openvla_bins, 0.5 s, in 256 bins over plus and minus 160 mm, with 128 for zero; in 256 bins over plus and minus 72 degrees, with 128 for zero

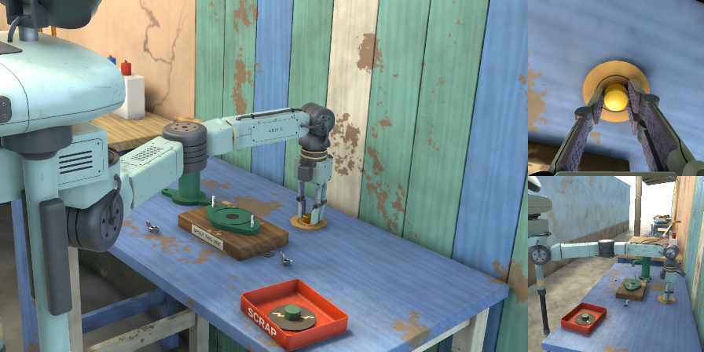R 114 93 1795, -4 94 35, 83 23 -50, 30. Base. Camera 727, 4 -94 -34

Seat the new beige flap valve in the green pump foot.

104 86 99 129 100 117 1 128 128 128
